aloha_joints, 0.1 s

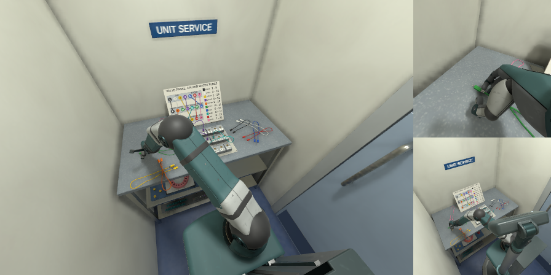R joints -30 48 94 -7 42, 632 367 35, 2 47 -88, 100 -4 0, 11, tips 17 28 106, 18 65 108, 6 43 74. Torso joints 639. Base. Head -19 47. Camera 15 148 740, 65 -22 -73, -32 -95 0
[-0.521, 0.842, 1.643, -0.130, 0.725, 0.12, 0.017, 0.028, 0.106, 0.018, 0.065, 0.108, 0.006, 0.043, 0.074, 0.639, 0.000, 0.000, 0.000, -0.327, 0.820]

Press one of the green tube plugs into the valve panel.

[-0.519, 0.847, 1.636, -0.128, 0.723, 0.12, 0.017, 0.028, 0.107, 0.018, 0.066, 0.108, 0.006, 0.043, 0.075, 0.639, 0.000, 0.000, 0.000, -0.327, 0.820]
